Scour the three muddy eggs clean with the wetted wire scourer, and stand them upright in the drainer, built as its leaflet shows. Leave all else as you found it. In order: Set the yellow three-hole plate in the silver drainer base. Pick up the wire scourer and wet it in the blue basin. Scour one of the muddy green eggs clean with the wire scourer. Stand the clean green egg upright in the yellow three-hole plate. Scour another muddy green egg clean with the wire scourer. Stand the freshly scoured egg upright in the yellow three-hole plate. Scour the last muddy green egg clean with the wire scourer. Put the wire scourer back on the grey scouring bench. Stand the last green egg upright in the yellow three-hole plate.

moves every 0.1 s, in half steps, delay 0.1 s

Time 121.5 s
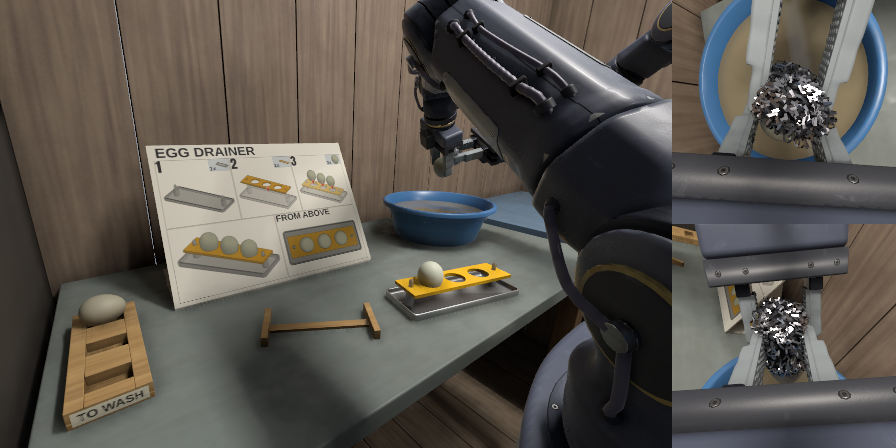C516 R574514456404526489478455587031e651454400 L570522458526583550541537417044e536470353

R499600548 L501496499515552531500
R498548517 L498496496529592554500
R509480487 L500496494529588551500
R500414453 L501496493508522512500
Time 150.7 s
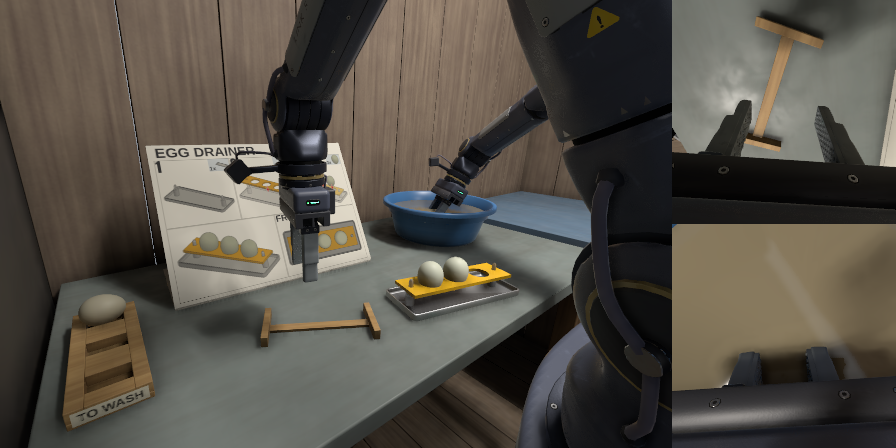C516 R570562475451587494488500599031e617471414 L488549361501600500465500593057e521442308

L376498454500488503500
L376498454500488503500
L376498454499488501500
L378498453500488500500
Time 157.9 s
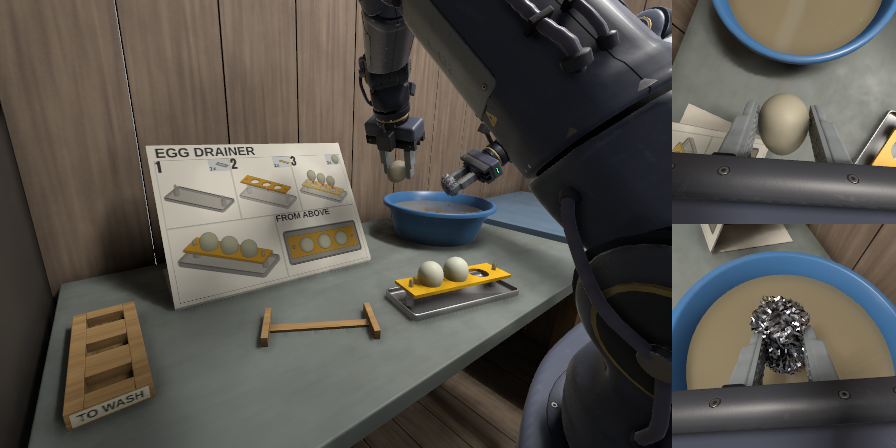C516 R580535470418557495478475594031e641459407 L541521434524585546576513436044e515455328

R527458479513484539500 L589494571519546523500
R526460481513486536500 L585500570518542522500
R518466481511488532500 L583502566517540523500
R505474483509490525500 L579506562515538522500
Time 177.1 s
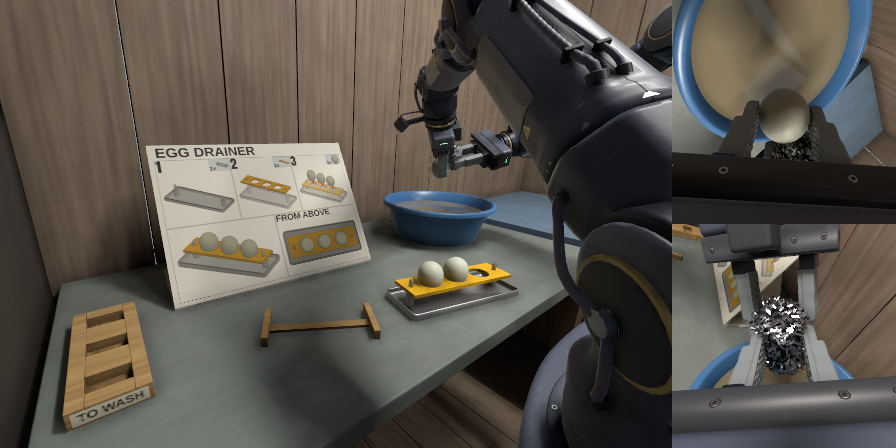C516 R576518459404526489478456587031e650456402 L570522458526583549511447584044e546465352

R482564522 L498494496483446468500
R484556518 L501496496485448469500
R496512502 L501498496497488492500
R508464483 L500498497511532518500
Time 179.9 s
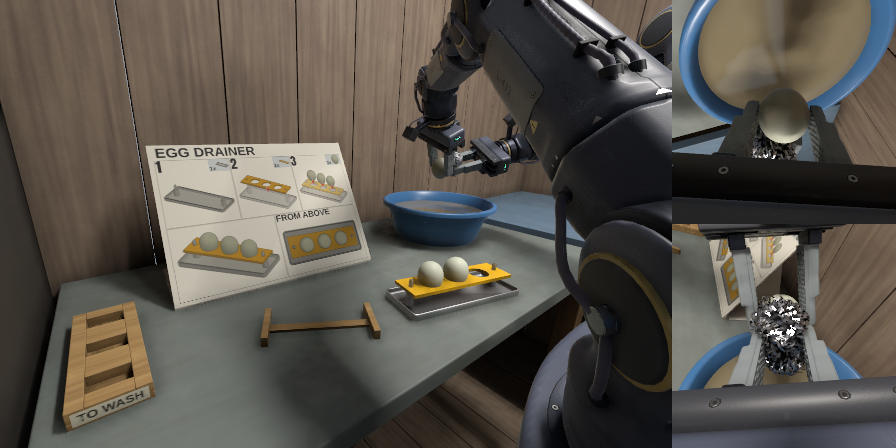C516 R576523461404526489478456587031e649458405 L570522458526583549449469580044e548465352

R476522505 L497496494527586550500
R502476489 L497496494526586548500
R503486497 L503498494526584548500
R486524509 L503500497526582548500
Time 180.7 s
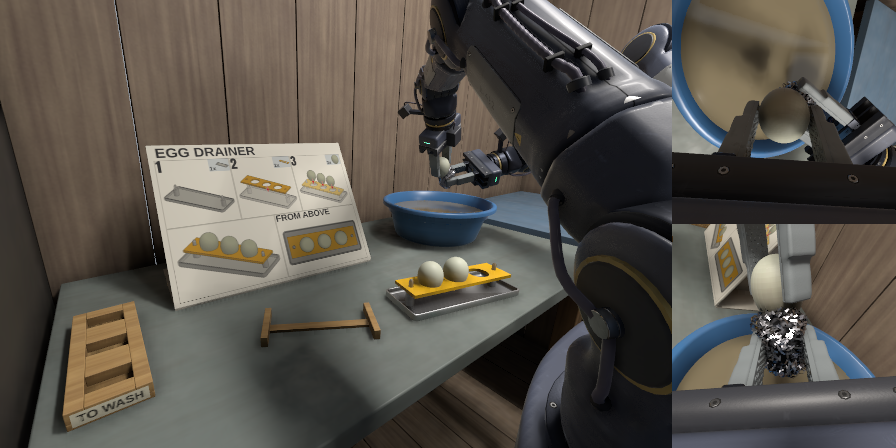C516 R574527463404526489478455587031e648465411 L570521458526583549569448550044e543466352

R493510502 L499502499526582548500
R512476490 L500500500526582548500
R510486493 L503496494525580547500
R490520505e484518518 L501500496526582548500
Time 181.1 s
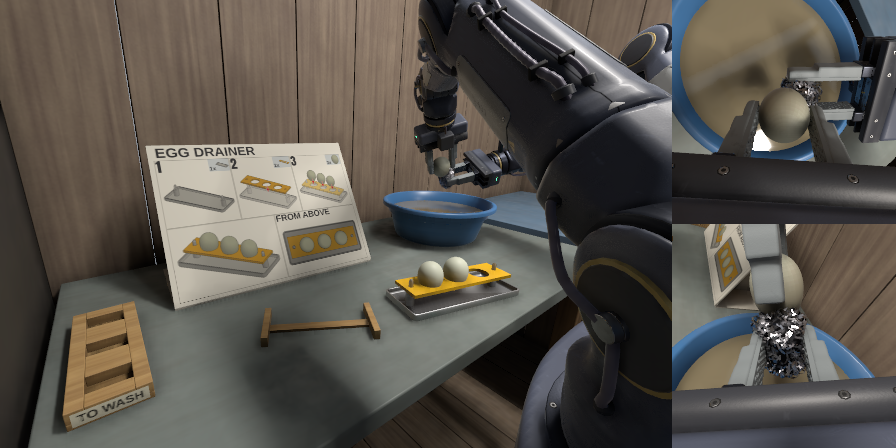C516 R574527464404526489478455587031e648465411 L570521458526583549596474492044e540467352

R494508500 L499502499526582548500
R511476488 L499498499526582548500
R508486491 L500496494526582548500
R489520503 L501498496526582548500
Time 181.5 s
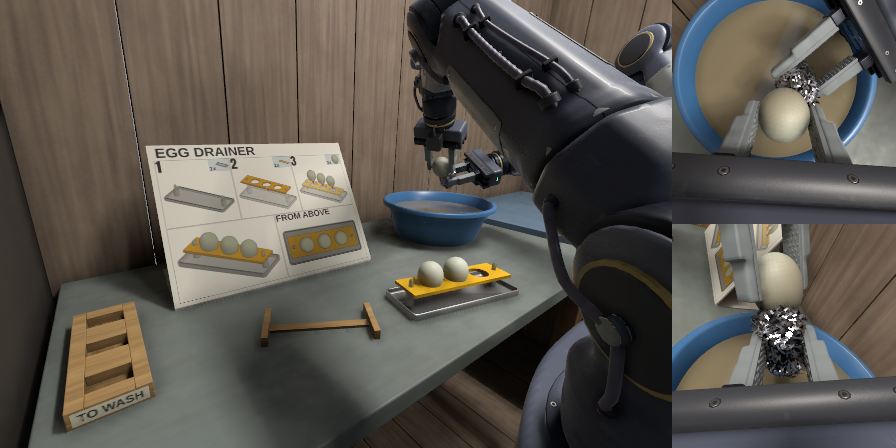C516 R574527464404526489478455587031e647464411 L570521458526583549577512438044e537469353

R492514500 L500500500525580547500
R508482488 L500500500524578544500
R515470484 L500498494517550529500
R507484490
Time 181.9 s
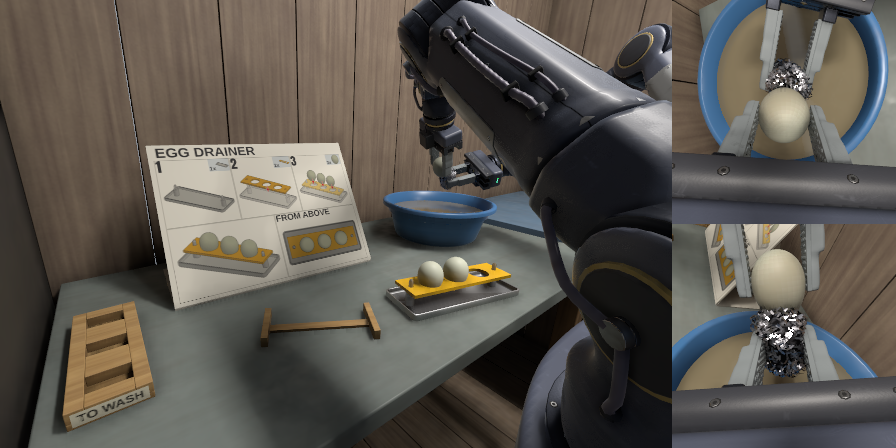C516 R575528463404526489478455587031e647465411 L570521459527583549526542413044e535471354

hold
L501500499500500500500
hold
R500492494 L501498496497496497500
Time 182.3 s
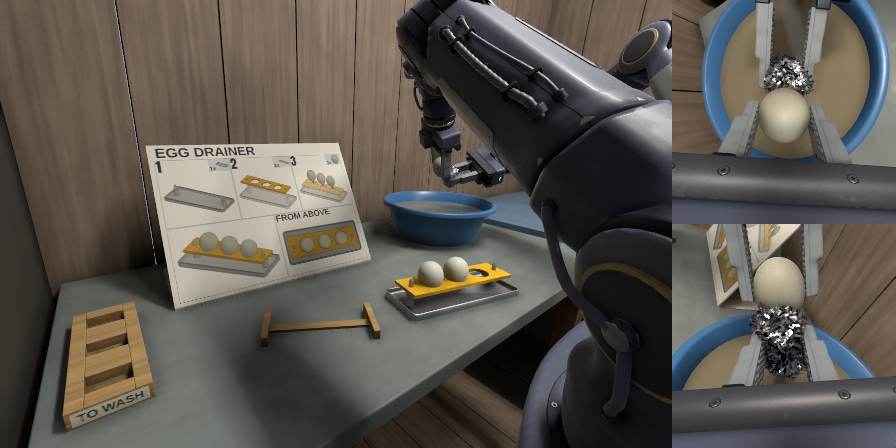C516 R575527463404526488478456587031e648463410 L570521459526583549523544413044e534471353

R507472487 L501498496489468482500
R509446476 L501500496485450469500
R488418454 L501498496497488492500
R469414445 L500498497515544525500
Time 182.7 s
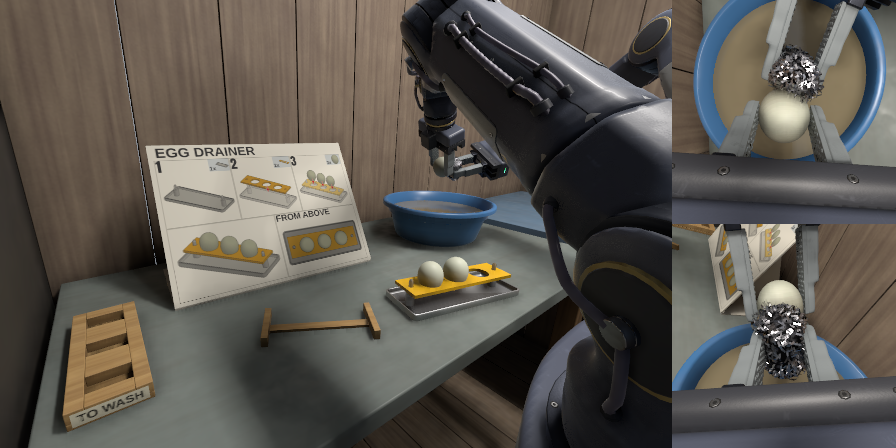C516 R576520460404526489478455587031e649460406 L570521458526583549546534418044e535470353

R491476481 L499498499526582548500
R524556533 L501498499527584550500
R521608560 L500500500508520512500
R492600547 L501496499485450469500e501500501
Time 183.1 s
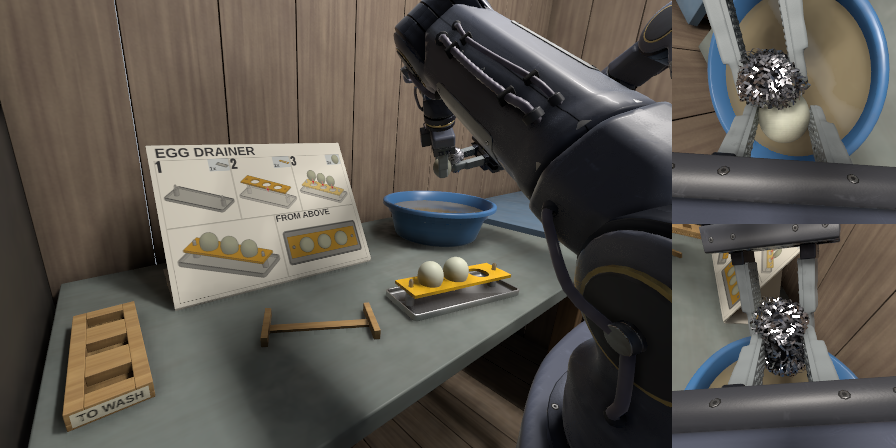C516 R576520460404526489478456587031e649457403 L570522458526583549491553415044e534472354

R490516502 L498494496472408444500
R507430463 L498494496472410447500
R492386438 L500494494494478486500
R466410439 L503498494515552531500
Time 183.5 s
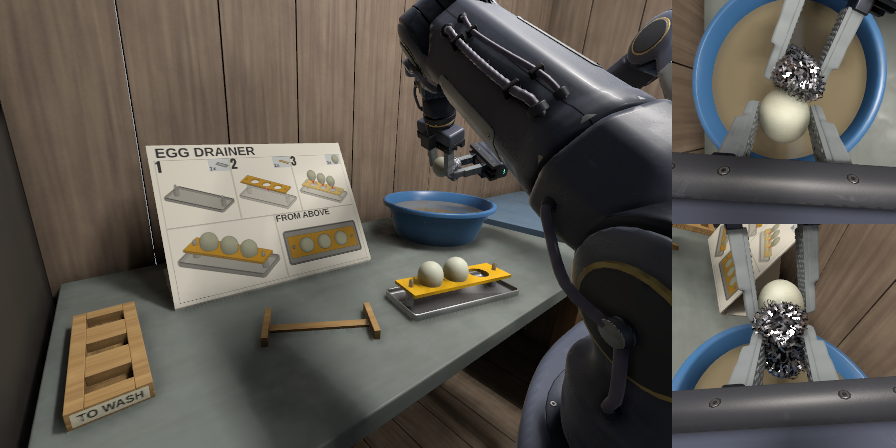C516 R576519459404526489478455587031e649460407 L570521458526583549551531420044e535470353

R485482484 L499502499529592554500
R525550532 L500500500528588553500
R528602561 L500498500509522514500
R501604552 L501496499485450469500
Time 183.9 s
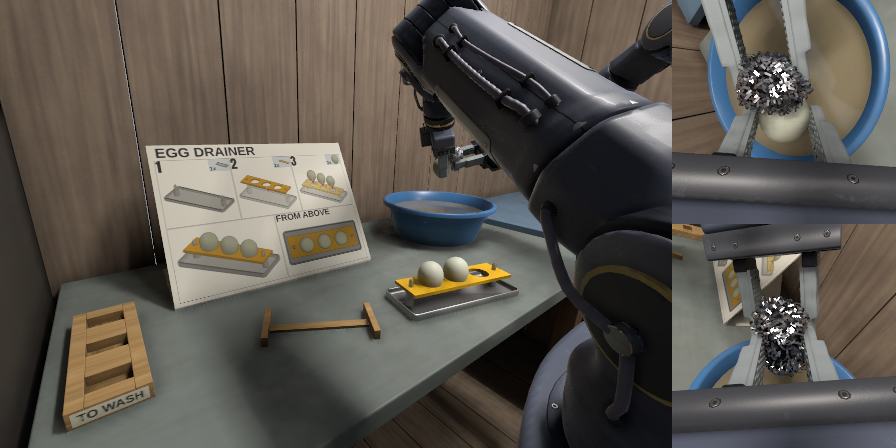C516 R576519459404526489478456587031e649456402 L570522459526583549491552415044e533472354

R493524507 L500496494472410444500
R504438466 L500494494472412447500
R489390438 L501494493494476486500
R465408438 L501498496517550529500
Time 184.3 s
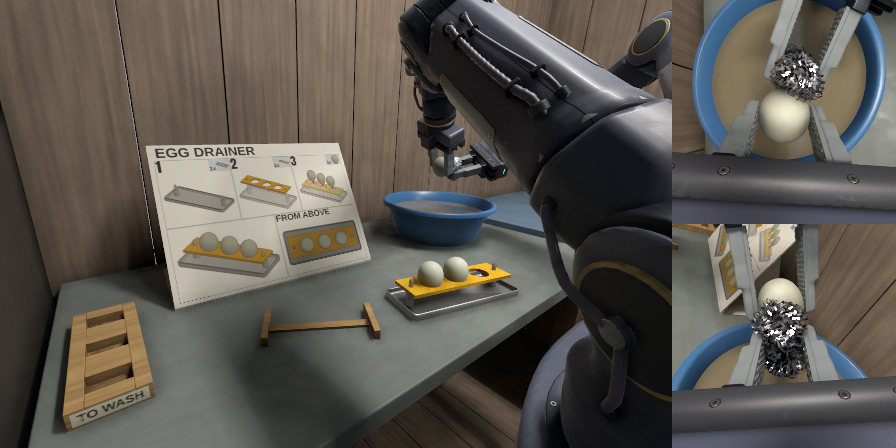C516 R576519459404526489478455587031e649460407 L570521458526583549551531420044e535470353

R485482484 L499502499529592554500
R525548532 L500502500529590554500
R532576548 L500500500512536522500
R507570537 L500496497494480489500
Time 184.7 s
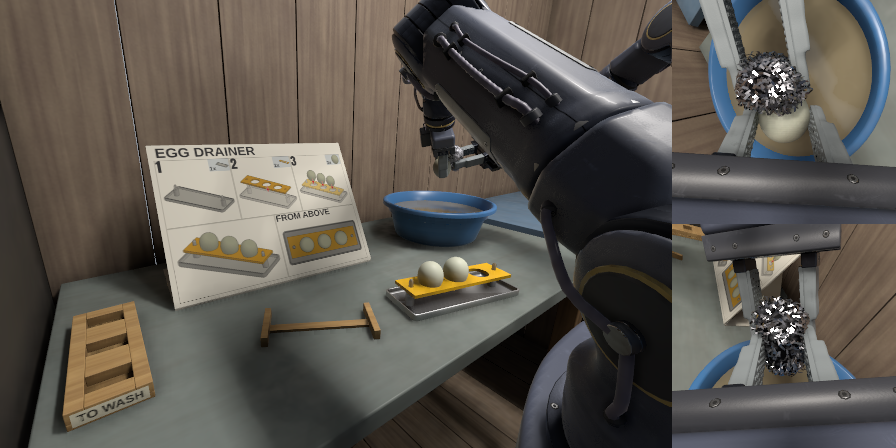C516 R576518459404526489478456587031e650456402 L570522459526583549489553416044e533472354

R487562526 L500494494483446468500
R488554522 L501494496483448468500
R497514503 L500496497495486490500
R506466481 L500498497511532518500
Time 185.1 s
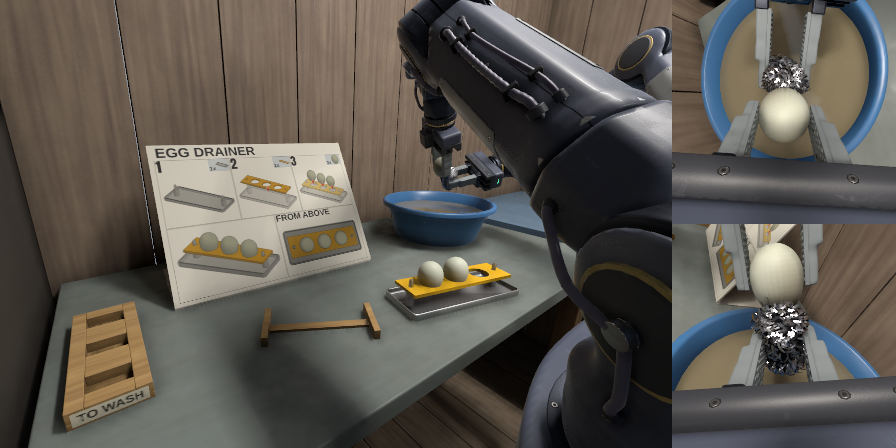C516 R575530465404526488477456587031e648466412 L570521458526583549524543413044e535471354

R510436468 L498498496518556533500
R506432464 L500498497517550529500
R481422453 L500500497500498497500
R461426451 L500500497482438464500
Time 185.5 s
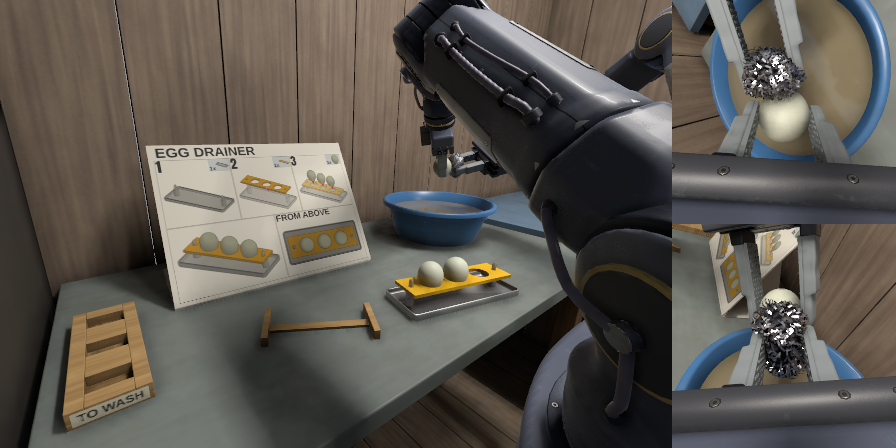C516 R576519459404526489478455587031e650459405 L570521458526583549488553416044e533472354

R485478484 L500498497471404443500e510496501
R527548530 L500498497472412447500
R528602558 L500500500492480488500
R499602551 L501496499517552532500
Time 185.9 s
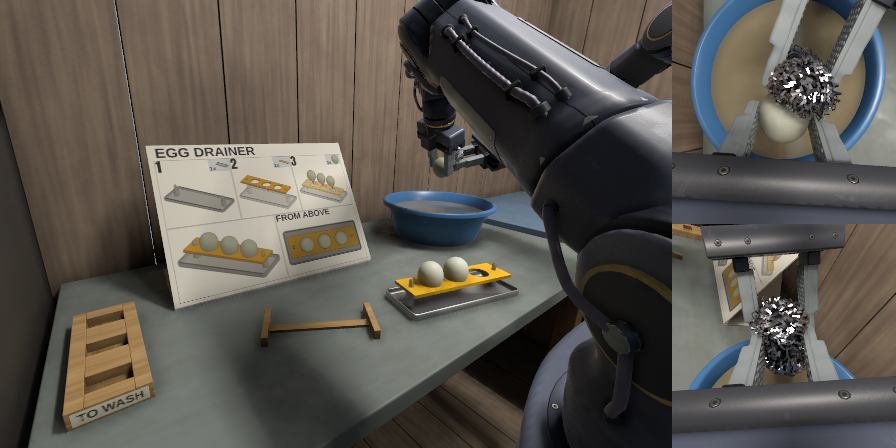C516 R576519459404526489478456587031e650456402 L570522458526583549551531420044e535471354

R495528509 L500496494529592554500
R506438467 L500496494529588551500
R489392438 L501496493508522512500
R465410441 L501498496485448469500
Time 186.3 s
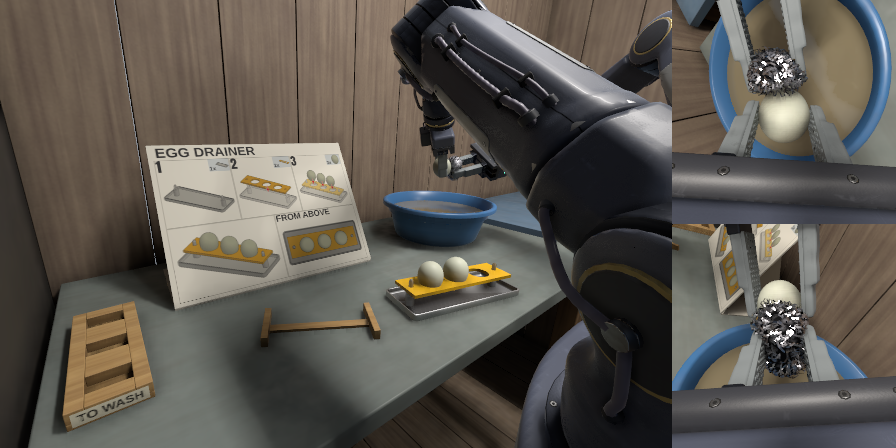C516 R576519459404526489478455587031e650460407 L570521458526583549490553416044e533472354

R485476484 L501498499471408443500
R527550533 L499498499472414447500
R525600558e485572573 L500498500492478488500
R499604551 L501496499517552532500
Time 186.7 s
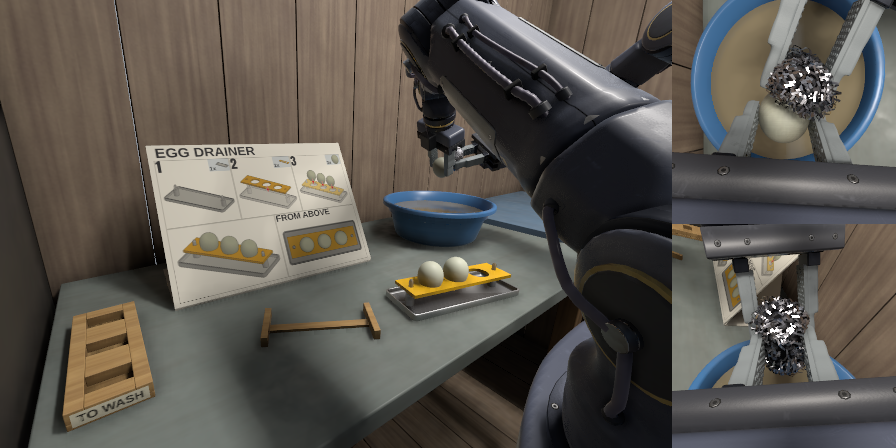C516 R576519459404526489478456587031e650456402 L570522458527583549551531420044e535471353

R495548520 L498496496531592555500
R511476488 L500498494529588551500
R501410452 L501496493508522512500
R481396439 L500498494485450469500
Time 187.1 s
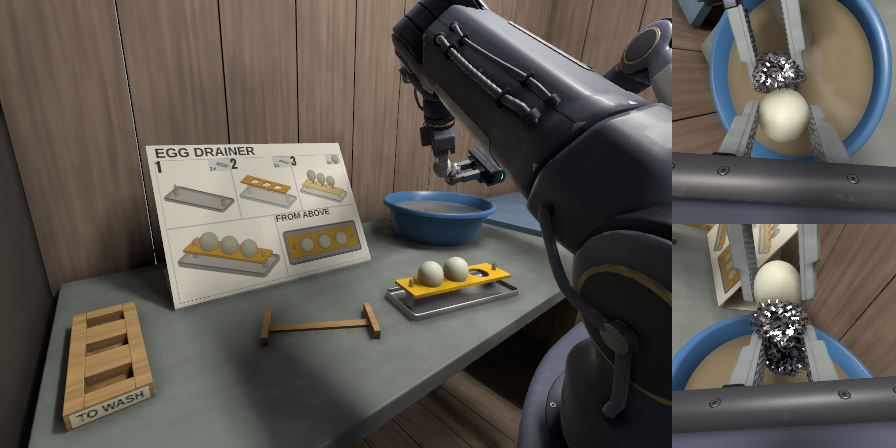C516 R577524462404526489478456587031e648463409 L570521458526583549490553416044e533472354

R489468479 L500498497471406443500
R514564535 L501500499472410447500
R509604555 L500500503491476486500
R483578533 L501496499514546526500
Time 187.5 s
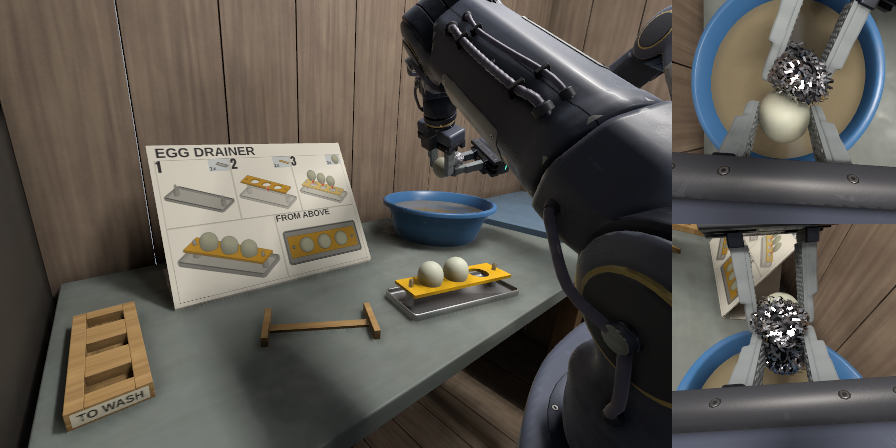C516 R576523461404526489478456587031e649459405 L570522458526583549552531420044e535470353

R475538509 L497496494518554530500
L500496494509526514500
R499500499
hold
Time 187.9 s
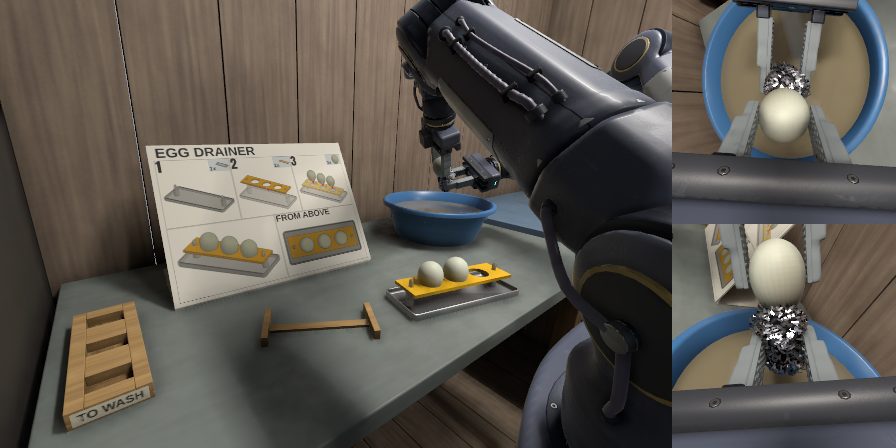C516 R573531464404526488477456587031e647466412 L570521458526583549522544413044e534471353

hold
hold
hold
L500500497
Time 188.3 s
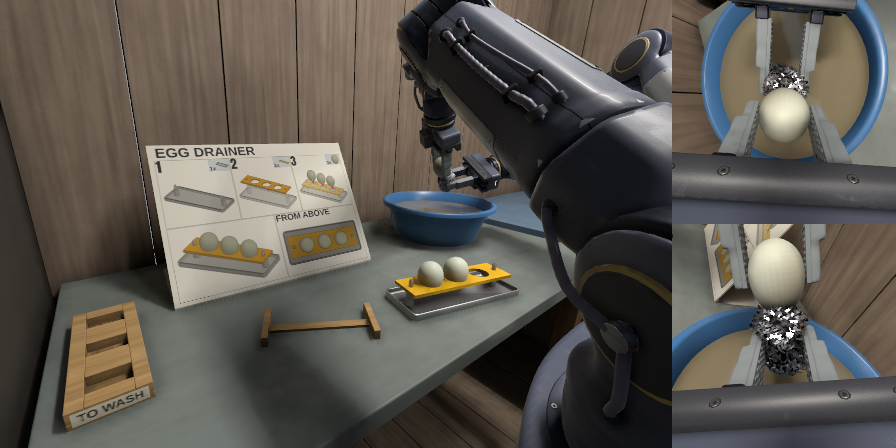C516 R573531464404526488478456587031e647466412 L570521458526583549522544413044e534471354

hold
hold
hold
R503496497 L500496473497490494500
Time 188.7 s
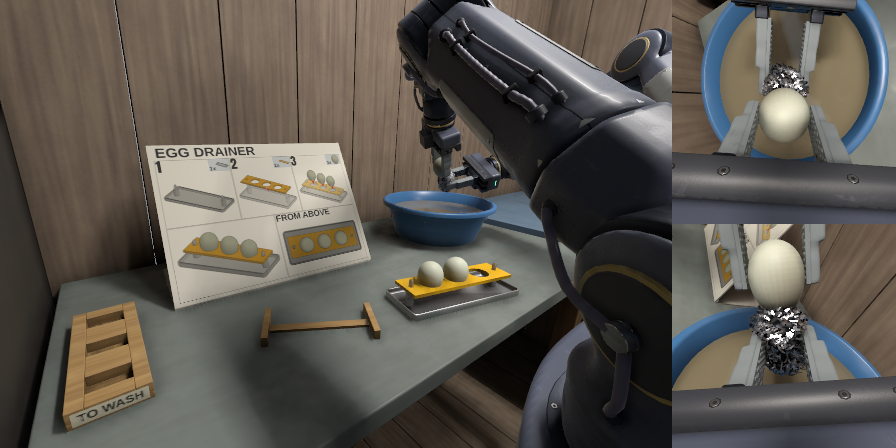C516 R573531464404526488478456587031e647466412 L570522459526583549522544413044e534471354

R508496500 L503494446494480489500e473462464
R515494498 L508492406488472486500
R520494499 L509498381480468487500
R520498502497502494500 L510516365466462493500
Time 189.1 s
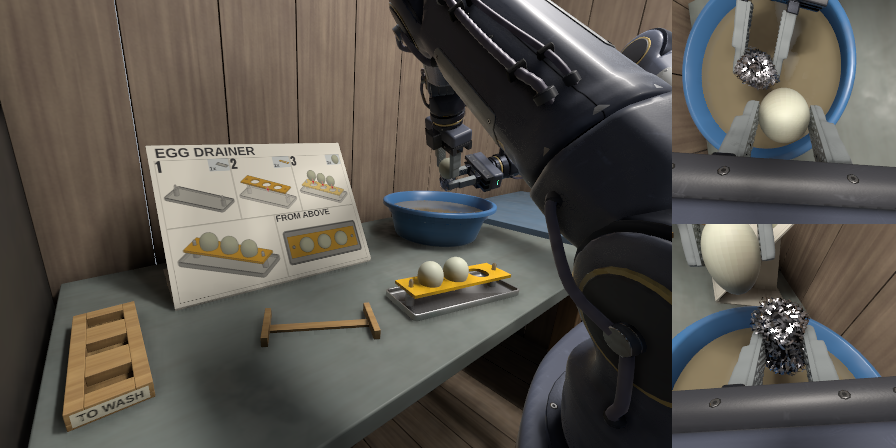C516 R575530465404526488478455587031e647466412 L572521446525584548538537415044e530463346

R514504505494506486500 L509540367453458500500
R505516510490510472500 L508564371441454511500
R496528513487514458500 L505578377434452518500
R488540516482518446500 L504582384439450519500
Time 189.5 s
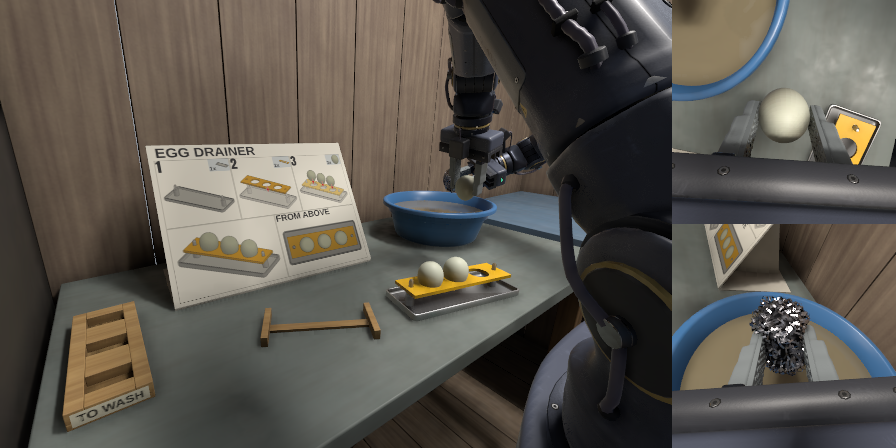C516 R578532466408538491476463590031e647464410 L573530419512597523563511423044e534452336

R485550516479522440500 L503576394451452520500
R484554518481522441500 L505566406469454515500
R482556516482520448500 L507558419483458509500
R484560515487516461500 L505542442493464505500
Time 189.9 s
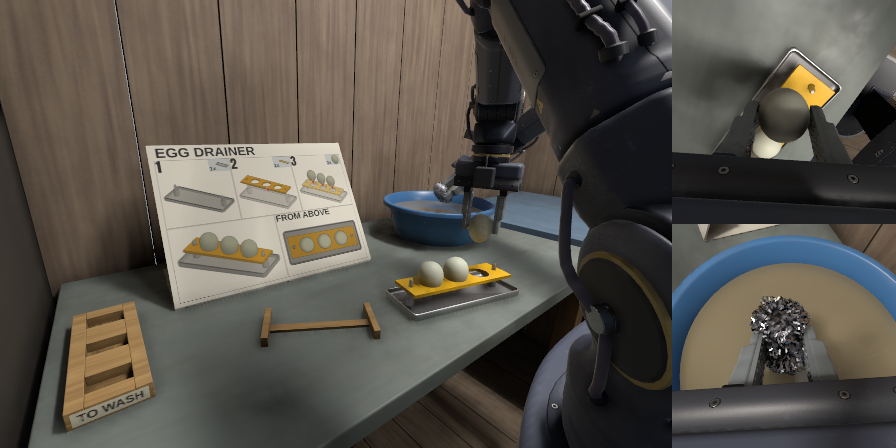C516 R575543470429570495479486597031e635460408 L574546399497600495585500447044e543453339

R482564513490512469500 L503528462497470503500
R485566513492510476500 L502512480500482500500
R482562511494508480500
R486550509495506485500 L500498497500500500500
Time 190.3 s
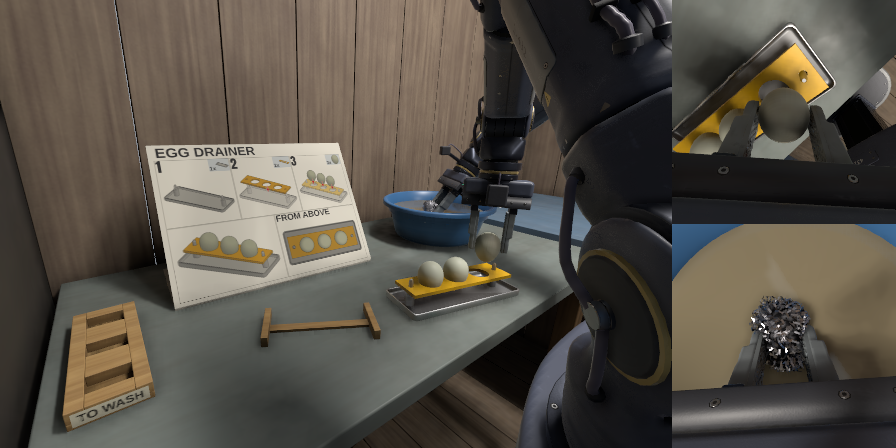C516 R572556474445583495486497599031e623466411 L575551392497600493593500463044e545451338

R490532505498502490500
R496516502500502494500
hold
hold
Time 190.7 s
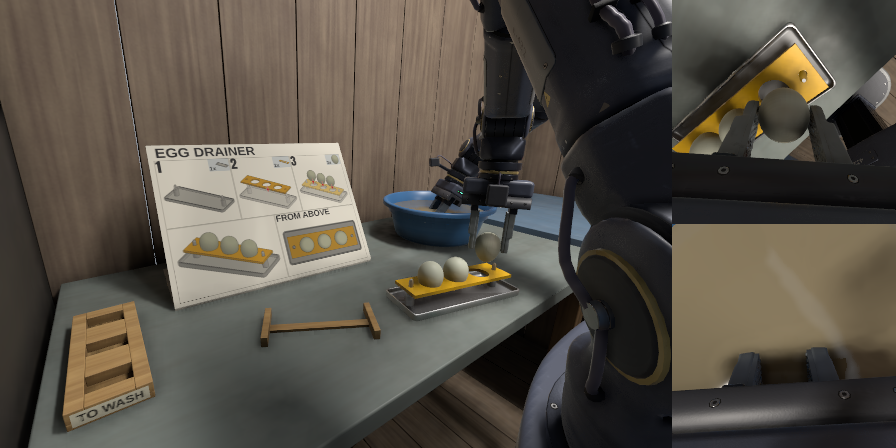C516 R570563475450586494488500599031e617471414 L575551393497600493593500462044e545451338

hold
R500498497 L494504495
L488512492
L483522492
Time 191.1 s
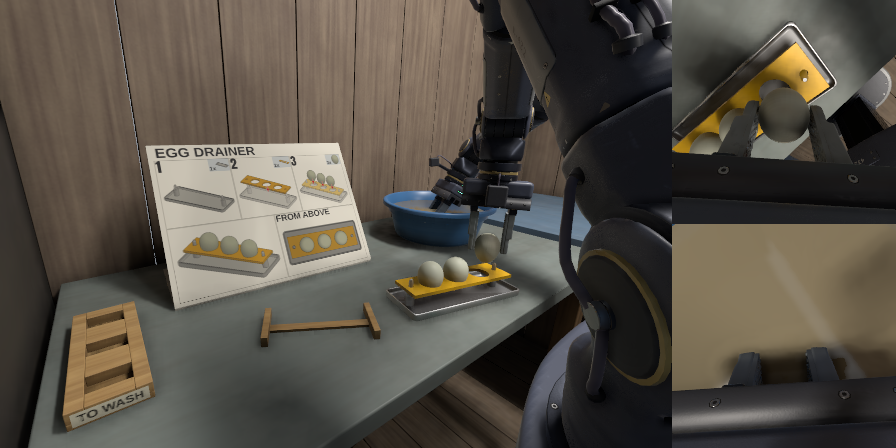C516 R570563475450586494488500599031e617471414 L574552392497600493593500462044e545451338

L483528492
L488532492
L494530495
L500522497
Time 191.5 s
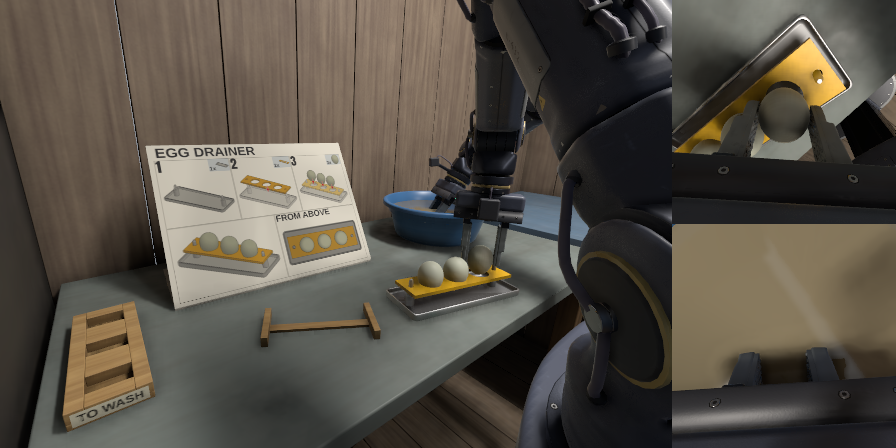C516 R570563475450586494488500599031e617471414 L571558391497600492593500462044e544452339

L500512497500498500513
L500506497
hold
hold
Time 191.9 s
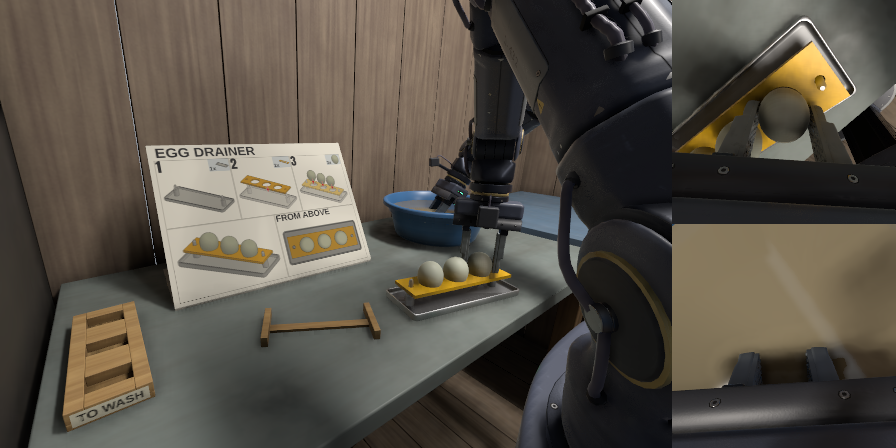C516 R570563475450586494488500599031e617471414 L571561391497600492593500463044e544454341

hold
hold
hold
hold
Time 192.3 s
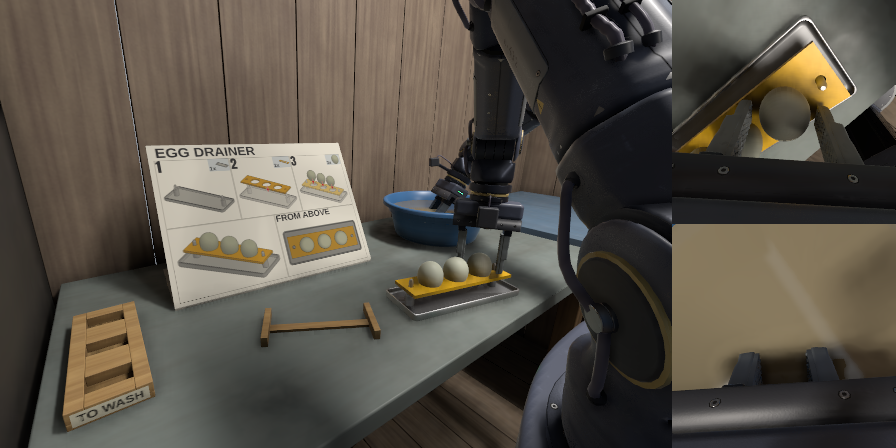C516 R570563475450586494488500599031e617471414 L571561391497600492593500463057e544454341

L499498499501526499500
L500500500503552497500
L500500500503580497500
L500500500503596497500
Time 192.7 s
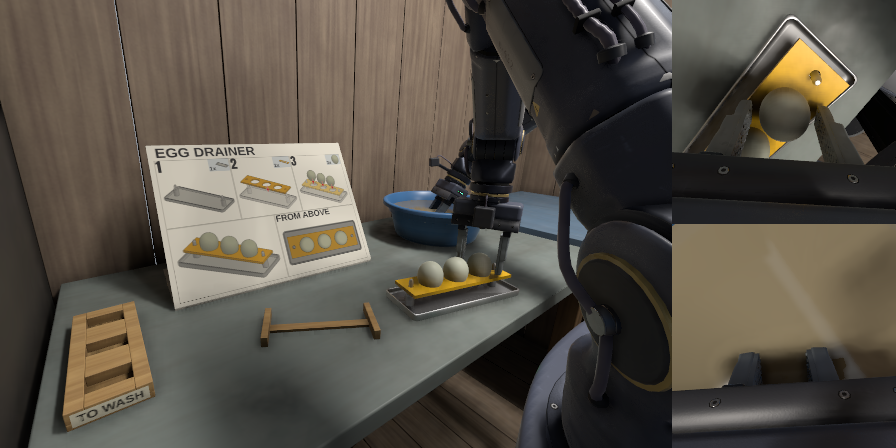C516 R570563475450586494488500599031e617471414 L571561391497600494582499442057e542454341

L500500500503608494500
L500502500503612494500
L501502499503612494500
L501502499503604494495
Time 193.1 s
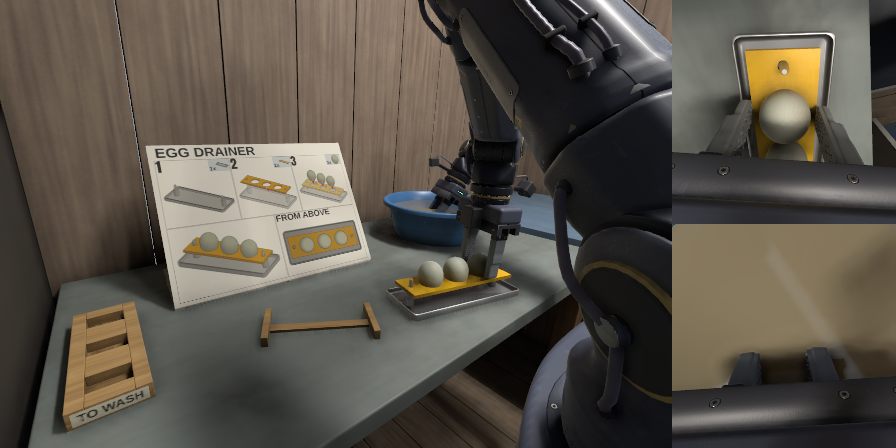C516 R570563475450586494488500599031e617471414 L571561392497600498519499402057e535456342

L501500499503586497500
L500500497503562497500
L500498497501534499500
L499500499501514499495
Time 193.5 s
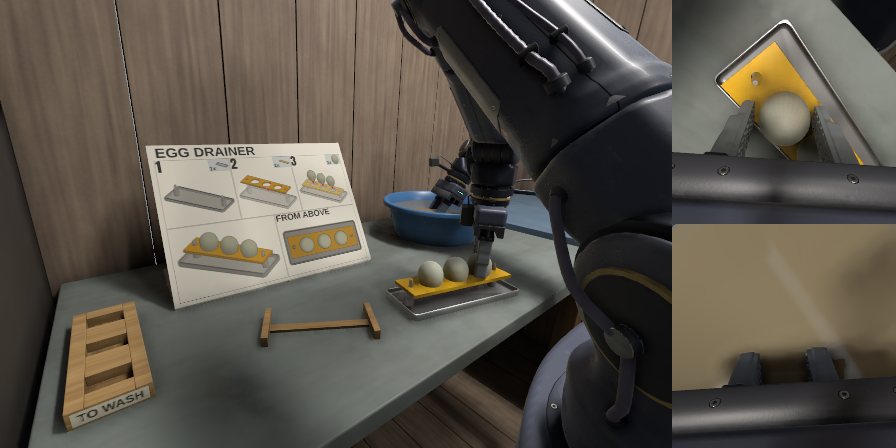C516 R570563475450586494488500599031e617471414 L572562392500600501464500407052e529459342

L500498500500502500500
L500498497500498500495
L500498497
L501498499500500500495
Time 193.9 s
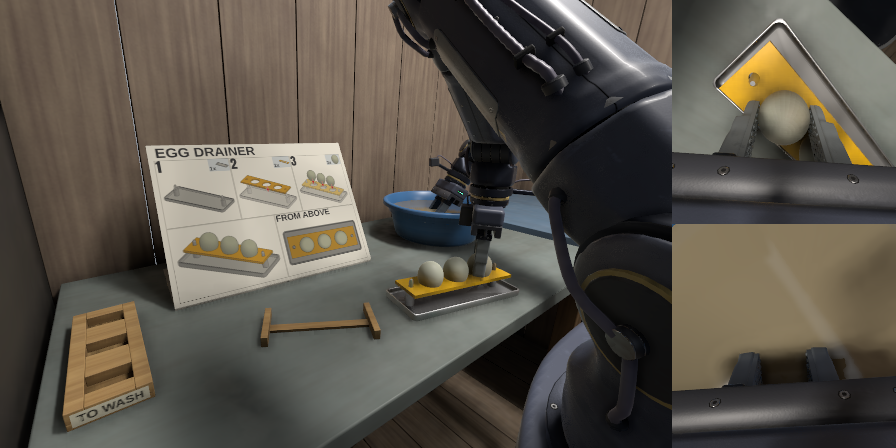C516 R570563475450586494488500599031e617471414 L571561392500600501462500407043e528460342

hold
L501498499500500500495
hold
hold
